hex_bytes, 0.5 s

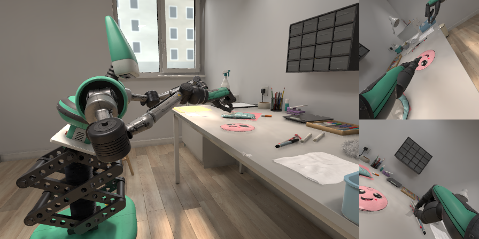R 209 133 849, 64 73 23, 70 -68 21, 0, tips 15 38 124, 17 51 125, 7 43 73, -10 40 65, -21 39 58. L 190 201 1256, 12 98 -17, -57 21 80, 28, tips 56 -104 75, 26 -141 100, 5 -153 102, -18 -145 97, -40 -123 85. Camera 1009, 0 20 98, 100 2 0

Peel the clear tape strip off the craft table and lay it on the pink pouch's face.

AFB958AB68BF7BA829FFF8008008008008008008008008008008008008008008008028047FF800800800B26800800800800800800800800800800800800800800800
